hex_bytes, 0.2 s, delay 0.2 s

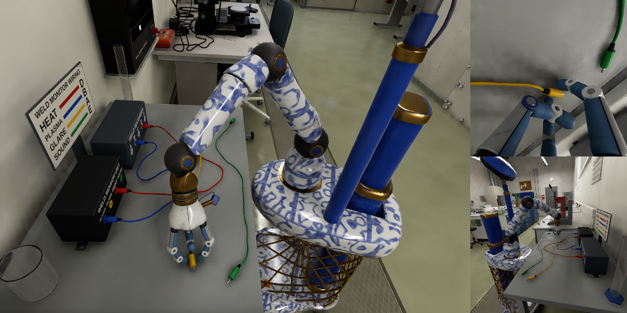R -65 637 359, 11 92 -38, 25 -40 -88, 34, tips 0 29 102, 20 11 146, -20 11 147. Base. Camera 650, 5 65 76, 100 -7 0

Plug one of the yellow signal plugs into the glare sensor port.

800800800800800800D748008008007947CF80F8567CD801800800800
